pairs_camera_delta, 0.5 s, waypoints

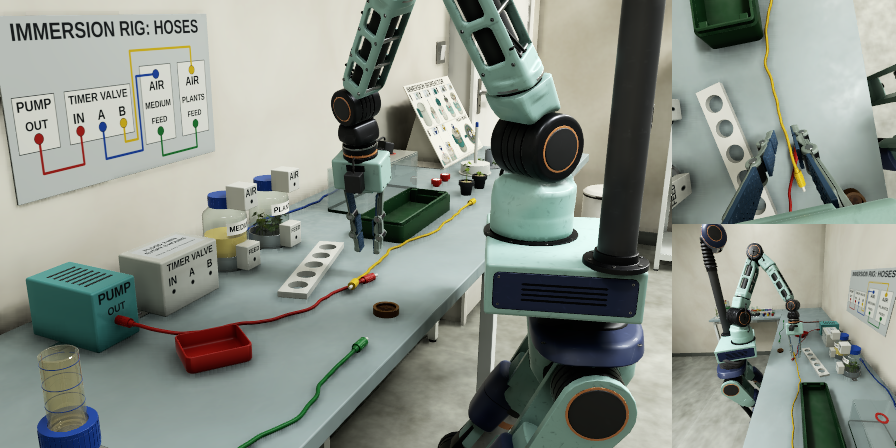R 63 33 1354, 10 87 48, 92 10 -37, 26. Base. Camera 495, -1 -96 -29

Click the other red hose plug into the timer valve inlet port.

position x=+3 y=+7 z=+14 rotation rx=+0.1 ry=-0.6 rz=-0.3 | base forward=+0 left=+0 turn_left=+0.0
